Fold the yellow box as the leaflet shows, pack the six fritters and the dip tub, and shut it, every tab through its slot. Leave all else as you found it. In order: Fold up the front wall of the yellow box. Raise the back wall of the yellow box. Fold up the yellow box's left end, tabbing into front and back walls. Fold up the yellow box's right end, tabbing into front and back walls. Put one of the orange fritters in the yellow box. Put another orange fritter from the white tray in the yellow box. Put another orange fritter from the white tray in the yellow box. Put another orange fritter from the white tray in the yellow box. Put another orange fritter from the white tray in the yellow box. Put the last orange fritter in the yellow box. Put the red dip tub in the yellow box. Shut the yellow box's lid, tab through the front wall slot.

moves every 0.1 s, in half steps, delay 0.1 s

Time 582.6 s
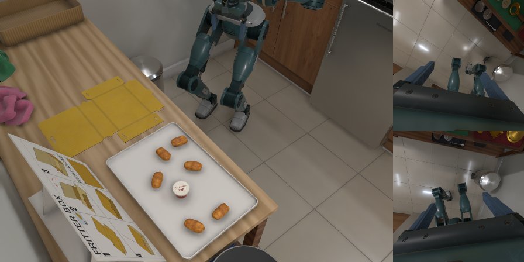C548 R475688613500600501414499551110e425645668 L534702563500600499414500551110e609658556

hold
B502501499
B505505496
B511509491
B517514487
B522518483
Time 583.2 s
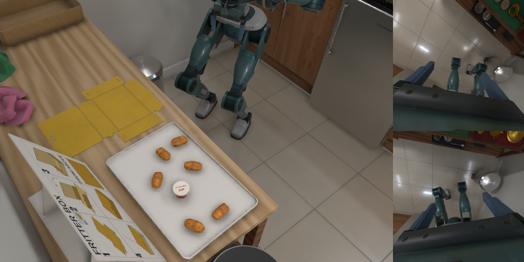C548 R475688609500600501415500553110e426645665 L533702558500600499415500553110e607658549

B526522480
B531526476
B535529473
B538530471
B541532469
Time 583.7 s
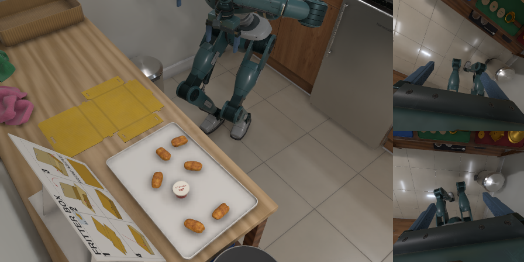C548 R472688591500600501421499562110e430645654 L524702534499600499421500562110e599658521

B542534468
B543535467
B544536467
B543535467
B542534468
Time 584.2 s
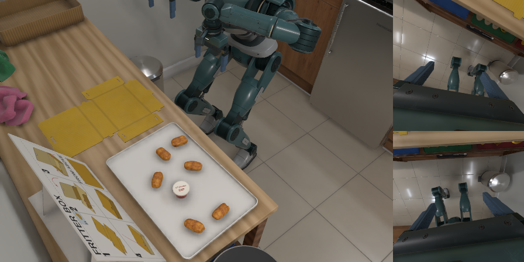C548 R468688572500600501429499570110e433645638 L513702509499600499429500570110e583658484

B540532469
B538531470
B535528473
B531525477
B527522480
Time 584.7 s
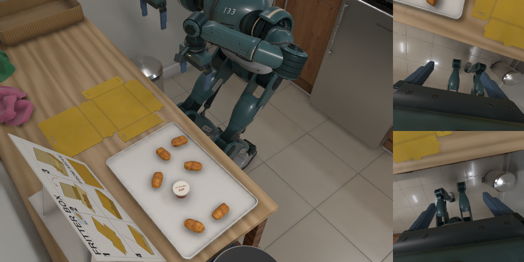C548 R461688554500600501437499578110e433645625 L498702486499600500437500578110e567658456

B522518483
B517514487
B511509491
B506505495
hold
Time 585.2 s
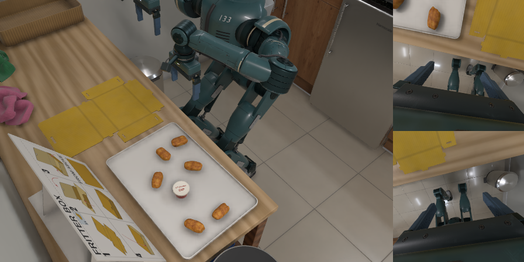C548 R458688549500600501440499580110e433645619 L493703480499600500440500580110e559658444

hold
hold
hold
hold
R479516464497526489460 L495510520500478506460
R458532428495554479500 L490520540502456513460
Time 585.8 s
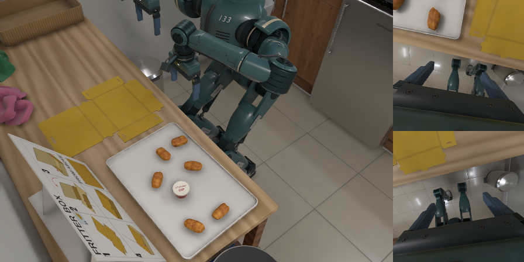C548 R456689546503600500447502585106e433646618 L493703482497600499435499576107e559658444

R450540416493562475500 L488524546502450515460
R451538414493562475500e487520461 L489524544502448515460
R449538414493564475500e489520459 L489522547502448515460
R447538413492564476500e489524459 L489522544502450515460
R446538412492564476500e490528458 L489524544502448515460
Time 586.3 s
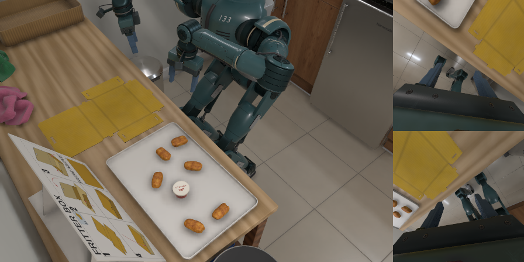C548 R443699525521597488500512599070e429652606 L490709493485599497410487541066e555655446

R448536411492564476500e493528455 L489524544502448515460
R447538410492564476500 L489522544503448514460
R444536410492564476500 L490522543503448514460
R443536412493564475500 L490522543502448515465e452472529
R443536412493564475500 L490522543502448515500
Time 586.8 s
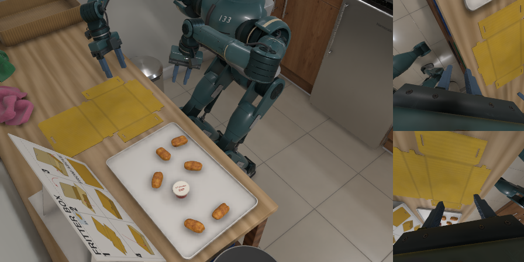C548 R427711499529589464564510576070e427661592 L487716506473596488405472489017e543650452

R443538412492564476500 L490522543502448515500
R444538416492560476500 L492522544502448515500
R459536441494542483500 L492522544503448517500
R480532468495524493500 L493522540502452515500
R492518488497510497500 L497512524502470510500
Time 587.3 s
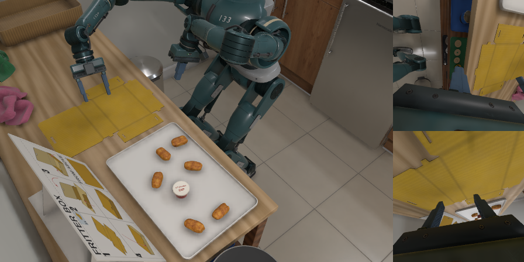C548 R415720482524582449591500542070e429670581 L485722517468592477423461450000e525645465

hold
hold
R501500499
R500504500 L500502500
R500522500 L500512500
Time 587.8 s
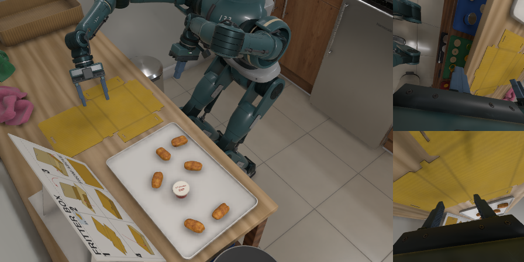C548 R415722481523582447592500540070e428671580 L485723519468591475429459443000e524645466

R497542500 L500524500
R497550500 L500528500
R499546499500502500500 L501528501e487508505
R500538500 L501528501e488508508
R503530503e499508501 L500528500
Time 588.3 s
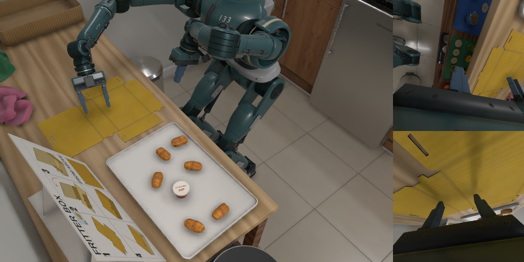C548 R415733481523582447592500539070e428677580 L485729519468591475429459443000e520648467

R523524519e492490520 L500528500
R550526538 L500528500
R568526550 L500528500
R570526551 L500526500
R568526550 L499528499
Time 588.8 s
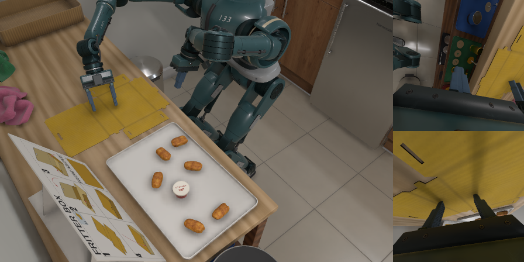C548 R425733489522580445592500538069e425671592 L485738519468591475429459443000e517652468

R564526548 L500526500
R544526532 L500514500
L499504499
R512526508507496501500
hold
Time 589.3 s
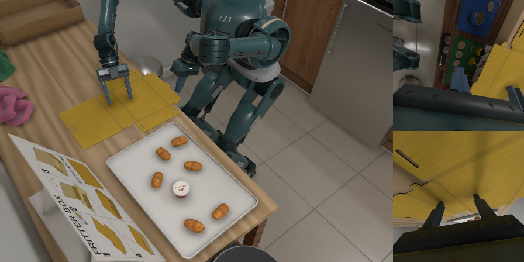C548 R433733494522580445592501538069e425668597 L485741519468591475429459443000e515654469

L497500497
L484498479500502500500
L470494462500504500500
L469484460500504500500
L472472469
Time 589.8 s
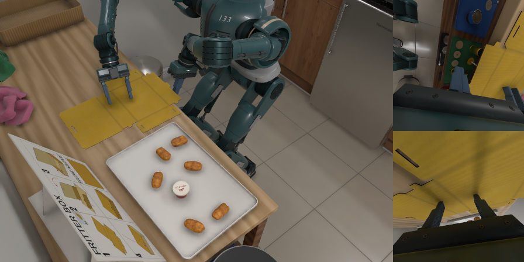C548 R433733494522581445592501538069e425668597 L480740513467591476427459445000e520654464

L477462478500502500500
L471452476e530468495
L467448477e527472498
R509526505 L464450475500498500500e524482495
L458462469e518492492
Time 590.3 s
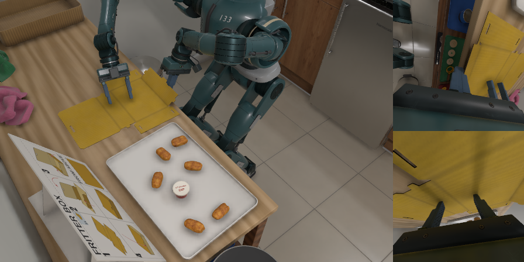C548 R433733495522581445592501538069e425668597 L475728509467591476427459446000e527648462

L452468464e511496494
L450486462
L449506461
L458526466
L469536477
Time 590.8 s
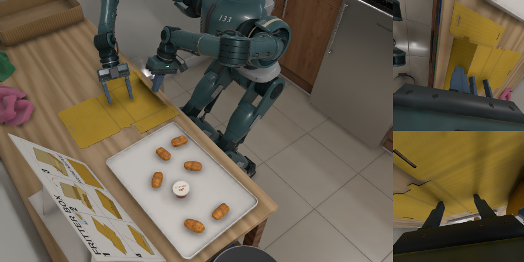C548 R433733495522581445592501539069e425668597 L462725499468592476427460445000e527651460

L481542485
L488540492
L496528496
hold
hold
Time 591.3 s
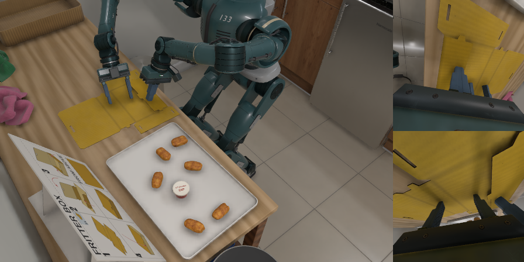C548 R433733495522581445592501539069e425668597 L459731497467591475427459446000e525654459

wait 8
L497518497
L501496501
L510470507504500496500
L523444519512500487500
L532436524522502477536
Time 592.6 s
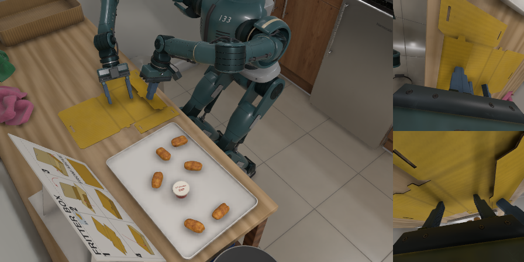C548 R433733495522581445592500539069e425668597 L461726498470593478426462444000e528651459

L526448522536504482500e537498477
L519462515548506490500
L512472508552506494500
L507480504551504498500
L504488501531502499500
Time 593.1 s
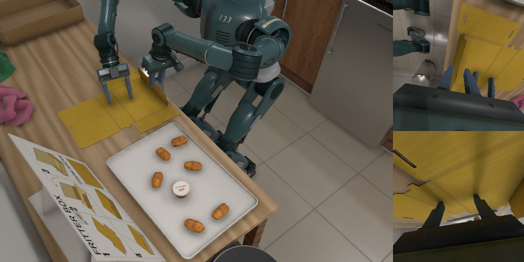C548 R433733495522581445592500539069e425668597 L467714503481596521420497440036e540658449

hold
hold
L497502500500500500500
R506520505506498500467 L499506499
R502488513507500495500 L499520499
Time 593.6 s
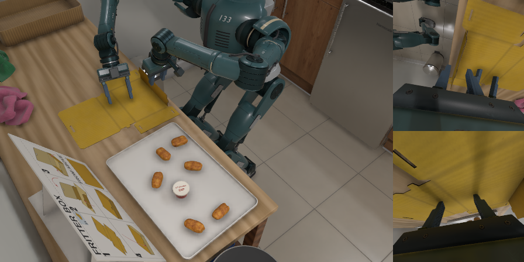C548 R433733495522581445592500539069e425667597 L467713503482595525420500440036e540660448

R493452526509502487500 L499532499500502500488
R468428544513510471500 L499536499501502499500
R449434570520516455500 L500536500
R441440582522518447500e496506537 L499532501
R441444582522520444500e498502526 L500526500
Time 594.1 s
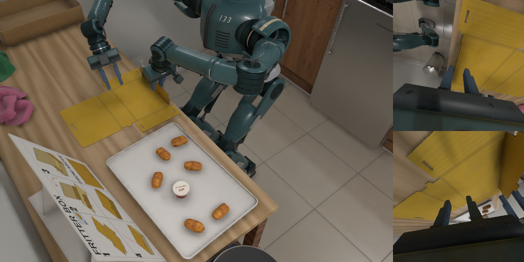C548 R425719507539579453592471528036e424667606 L467722503483595526419501441024e539664448

R439442580522520444500 L500524500
R442446574521518448500 L500522500500502500476
R466468545513510468500 L500514500
R491490516505504488500
hold
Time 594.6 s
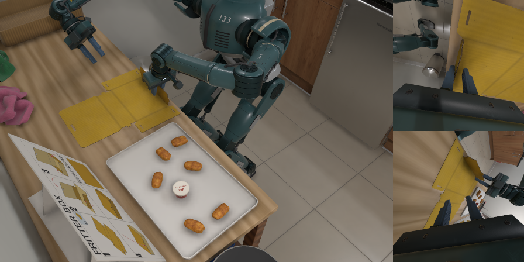C548 R413707524562565457574434507036e424668609 L467727503483595526419501442010e539666447

hold
R499502499
R500502500501500496500 L503498503
R503502503510508477500 L516478509510498498500
R509502505518516457500 L532454519520498496500
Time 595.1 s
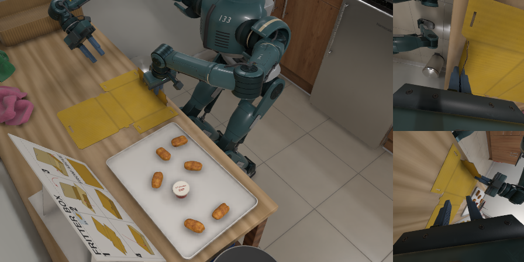C548 R413707525566562457569428503036e423670608 L468725504483594529419503441001e540666447

R510502507522520447500 L539446520524498495500e539494487
R509502508522520444500 L539444523525498496500e541494489
R507502507521520445500 L539444523525498496500
R506502505522520447500 L541446524525498496500
R506500505522520447500 L539446525525496496500
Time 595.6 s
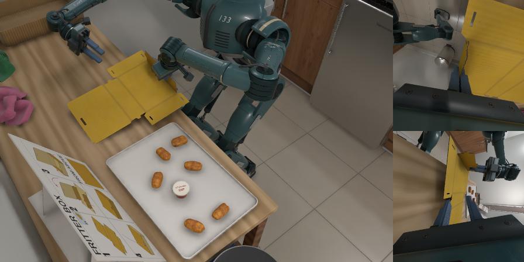C548 R416707526582532452522406475036e422678607 L479709510486586549421520442001e551665443

R504500504519518450500 L536450523523496496500
R503500503513510468500 L523470513514498497500
L507492504
R500500500
hold
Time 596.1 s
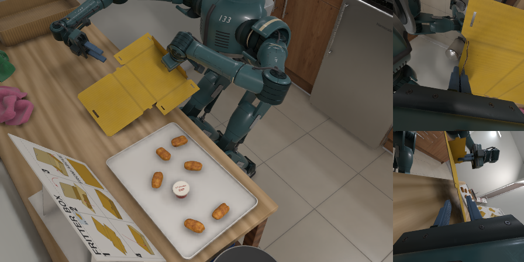C548 R416707527583517447497406465036e422682609 L485702513486580558422528443001e556666442

hold
R520512470500500500500e501498484
R543522439501502499500e500502476
R554524433e500504473
R553520443501500499488 L500500500
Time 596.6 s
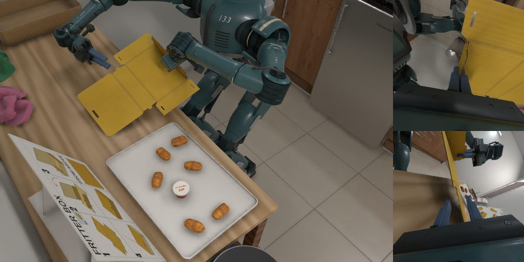C548 R424711517583517447496406465036e422683605 L484702513486580558422528443001e556666442

R550518451
R545512463
R529506480
hold
hold
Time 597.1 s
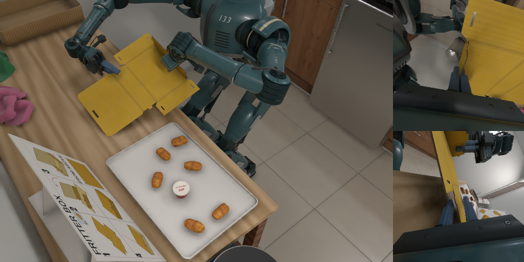C548 R433714509583517447496407464024e422684602 L484702513486580558422528443001e556666442

R499500501500500500476
R500500500
hold
hold
hold
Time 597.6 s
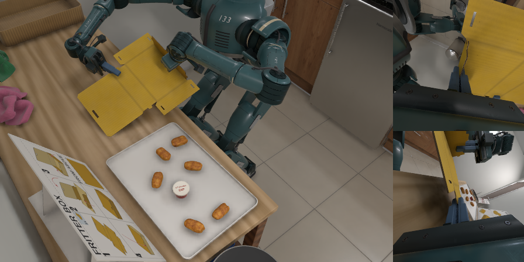C548 R433714509583517447496407464002e422684602 L484702513487580558422528443001e556666442

hold
L500500500500500500517
hold
hold
hold
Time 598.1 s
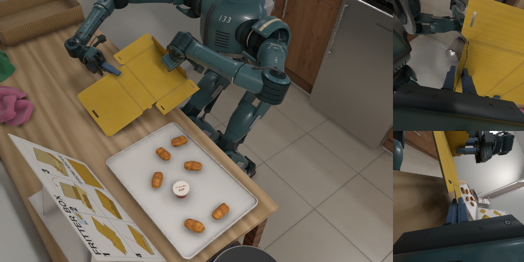C548 R433714509583517447496407464001e422684602 L484702513487581558422528443018e556666442

L505480486
L511446459500502503500
L517436440498510517528
L521454433490524540500
R499498499494502500500 L523478434487534556500e580526493
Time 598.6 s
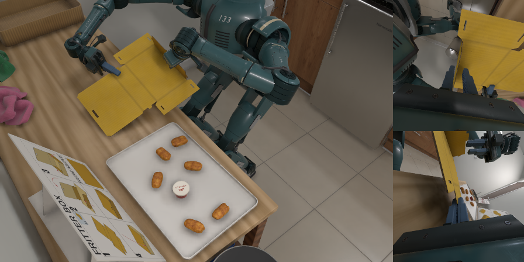C548 R433714509583516447496406465001e422684602 L488691499477579556412508453033e566667441

R496494499485504502500 L523494442485536560500e582534497
R494490500479504502500 L522500447485538560500e581538501
R494490500476502502500 L522500450485538560500
R494492500476502502500 L522500450485538560500
R494490497476502502500 L521504451484538561500
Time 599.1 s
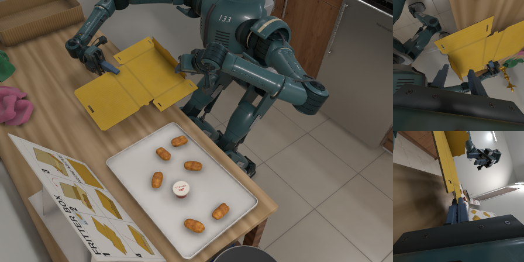C548 R432711509581507442498401485001e422687604 L494690485454567559414451488046e588677442

R494490497477502504500 L518512454484538561500
R494490497477500504500 L514522458484538561500
R496494499482500502500 L508538461484536561500
L503556467485538563500
L499566475487534556500
